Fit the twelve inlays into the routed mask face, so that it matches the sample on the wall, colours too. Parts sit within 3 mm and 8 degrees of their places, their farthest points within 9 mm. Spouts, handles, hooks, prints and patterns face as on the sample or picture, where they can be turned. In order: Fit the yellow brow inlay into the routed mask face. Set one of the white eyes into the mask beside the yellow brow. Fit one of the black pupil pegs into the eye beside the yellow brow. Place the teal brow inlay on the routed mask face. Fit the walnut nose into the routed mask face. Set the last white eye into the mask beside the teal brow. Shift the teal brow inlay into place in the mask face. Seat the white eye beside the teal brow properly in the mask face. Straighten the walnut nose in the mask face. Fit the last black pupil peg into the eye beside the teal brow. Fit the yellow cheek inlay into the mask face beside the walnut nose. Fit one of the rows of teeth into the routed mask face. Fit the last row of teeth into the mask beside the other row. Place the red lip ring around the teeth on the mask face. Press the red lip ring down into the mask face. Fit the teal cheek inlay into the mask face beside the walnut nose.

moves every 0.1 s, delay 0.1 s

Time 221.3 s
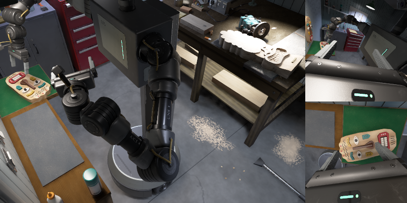C547 R311718514482594472417500555110e352630583 L432625411471507595595488530110e504663337

hold
hold
hold
hold
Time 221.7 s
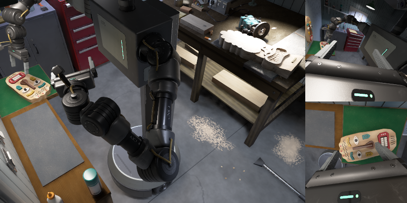C547 R311718514482594472417500555110e352630583 L432625411471507595595488530110e504663337

done
